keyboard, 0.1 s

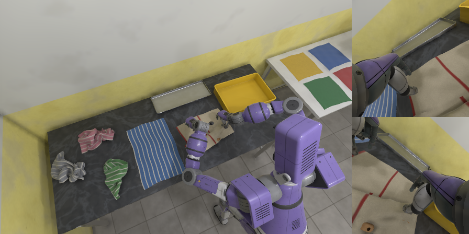R 316 1212 639, 0 100 -1, -46 0 89, 28, tips 15 17 124, 15 77 125, 6 44 74, -10 40 66. L 112 1208 596, 0 100 0, 51 0 -86, 25, tips 15 -19 125, 15 -74 125, 6 -43 74, -10 -40 66. Base. Camera 1308, 0 87 49, 100 0 0

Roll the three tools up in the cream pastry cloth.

R> a2 w5 x1 L> w2
